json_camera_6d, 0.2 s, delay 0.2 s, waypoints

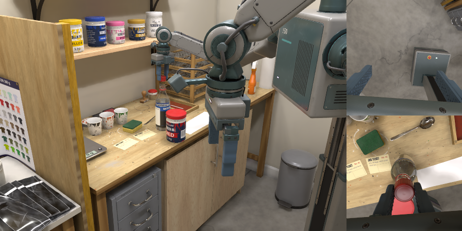R -53 -190 1541, -3 92 40, 76 -24 60, 33. L 90 71 599, -1 92 39, -9 -39 92, 110. Camera 1511, 1 -92 -39
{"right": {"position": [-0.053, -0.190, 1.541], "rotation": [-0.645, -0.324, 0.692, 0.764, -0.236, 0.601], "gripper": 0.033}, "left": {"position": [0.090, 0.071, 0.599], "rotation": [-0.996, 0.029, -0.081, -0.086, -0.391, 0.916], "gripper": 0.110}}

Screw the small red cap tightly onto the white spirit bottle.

{"right": {"position": [-0.053, -0.187, 1.540], "rotation": [-0.645, -0.323, 0.693, 0.764, -0.236, 0.601], "gripper": 0.000}, "left": {"position": [0.090, 0.071, 0.599], "rotation": [-0.996, 0.028, -0.081, -0.085, -0.391, 0.916], "gripper": 0.110}}
